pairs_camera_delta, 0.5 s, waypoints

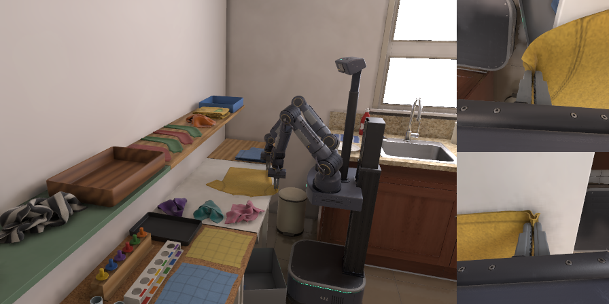R 284 120 2405, -1 94 33, 98 8 -18, 3. L 301 221 2116, -2 94 33, -98 -8 18, 3. Base. Camera 1670, 1 -94 -33

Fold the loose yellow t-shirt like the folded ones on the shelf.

R: position x=+46 y=+5 z=-14 rotation rx=+0.0 ry=+1.1 rz=+0.4 grip=-1 | L: position x=+38 y=+4 z=-15 rotation rx=-0.1 ry=+1.5 rz=+0.5 grip=-2 | base forward=+0 left=+0 turn_left=+0.0
